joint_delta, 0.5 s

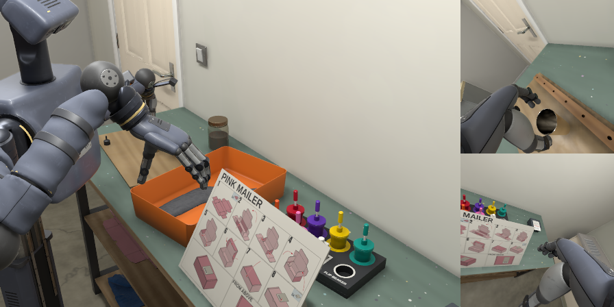R joints 89 54 -50 122 -99 100 -132, 459 -200 1321, 0 0 -100, 97 26 0, 96, tips 15 -12 123, 21 106 124, 4 106 125, -13 107 122, -28 104 102. L joints -44 23 83 110 19 -95 56, -4 711 1036, 0 0 -100, 46 -89 0, 63, tips 15 -8 125, 24 -85 125, 6 -86 125, -10 -40 66, -21 -39 60. Torso joints 831. Base. Camera 794 -972 1783, -25 86 -44, 96 27 -2

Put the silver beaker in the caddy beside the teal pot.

L516479468481475542506491t500495500i500505500m500505500r500500500l500500500 B500500500
